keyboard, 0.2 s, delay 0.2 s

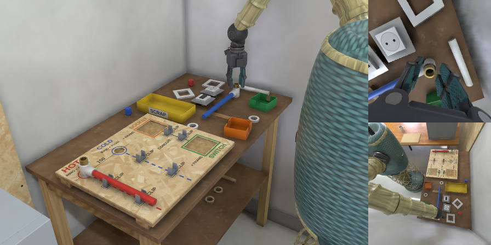R 216 671 1510, 1 100 1, 98 -1 18, 41. Base. Camera 739, -2 50 87, 100 3 0

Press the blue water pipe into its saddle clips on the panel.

-
